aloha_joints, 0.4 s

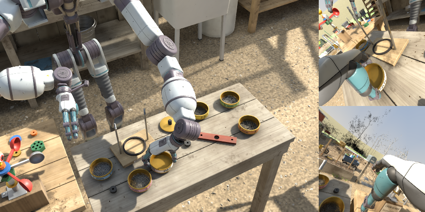R joints 74 64 -98 137 -16 -96 105, 572 -279 1023, 57 -23 -79, 74 -30 61, 119, tips 21 -14 152, 33 129 154, 9 130 155. L joints 70 8 -55 39 84 -87 -99, 772 11 814, 1 1 -100, 49 87 1, 95, tips 21 -1 154, 34 -117 155, 9 -117 154. Torso joints 547. Base. Camera 1568 -449 2088, -61 36 -71, 55 83 -5
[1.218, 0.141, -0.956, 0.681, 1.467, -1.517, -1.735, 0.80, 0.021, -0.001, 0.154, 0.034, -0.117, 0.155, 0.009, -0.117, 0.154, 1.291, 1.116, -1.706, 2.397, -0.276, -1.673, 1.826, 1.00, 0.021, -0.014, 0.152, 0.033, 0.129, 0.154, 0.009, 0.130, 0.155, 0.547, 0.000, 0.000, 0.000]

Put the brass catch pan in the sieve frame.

[1.203, 0.184, -0.923, 0.847, 1.449, -1.481, -1.505, 0.67, 0.023, -0.040, 0.152, 0.033, -0.097, 0.156, 0.009, -0.096, 0.153, 1.290, 1.117, -1.707, 2.396, -0.277, -1.672, 1.827, 1.00, 0.021, -0.014, 0.152, 0.032, 0.130, 0.154, 0.008, 0.130, 0.155, 0.547, 0.000, 0.000, 0.000]
